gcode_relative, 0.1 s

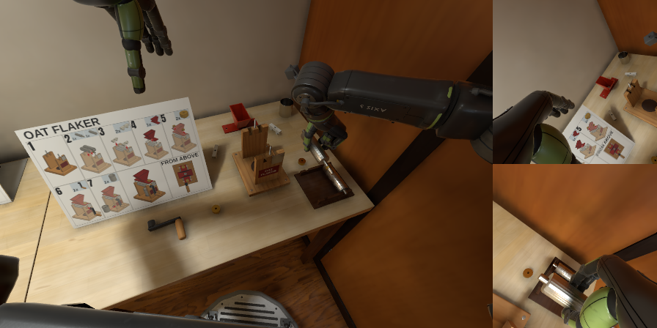R 515 -144 990, -6 15 -99, 41 -90 -16, 24, tips 15 28 124, 23 66 126, 5 66 126, -10 43 56, -22 42 51. L 426 185 1250, 0 0 -100, -100 0 0, 96, tips 15 12 123, 21 -106 124, 4 -106 125, -13 -107 122, -28 -104 102. Base. Head 5 52. Camera 100 6 1424, 61 5 -79, 8 -100 0

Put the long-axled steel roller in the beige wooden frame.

T1 G91 G1 X5.2 Y20.0 Z6.7 A2.0 B1.1 C0.1 S9.0
T2 G91 G1 X-0.4 Y0.1 Z0.1
